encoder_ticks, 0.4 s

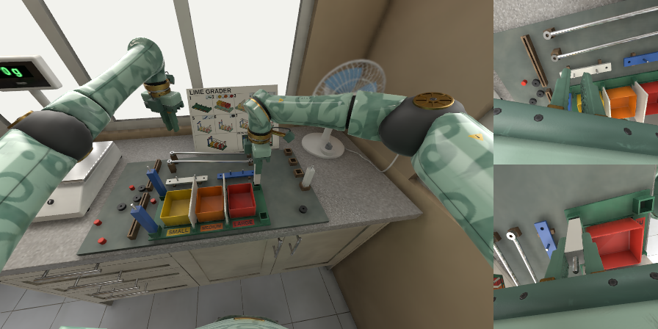R joints 101 6 -107 69 -106 93 -67, 523 -16 136, 0 0 -100, -99 -17 0, 19. L joints 91 23 -63 42 117 -131 -131, 625 287 223, 1 0 -100, -26 -97 0, 16. Torso joints 402. Base. Camera 128 4 533, 72 3 -70, 4 -100 0
3196,2118,836,2833,845,3108,1284,19,3086,2309,1326,2530,3374,557,554,16,402,0,0,2048

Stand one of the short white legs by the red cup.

3187,2113,834,2824,842,3101,1284,0,3086,2309,1326,2530,3374,557,554,16,402,0,0,2048
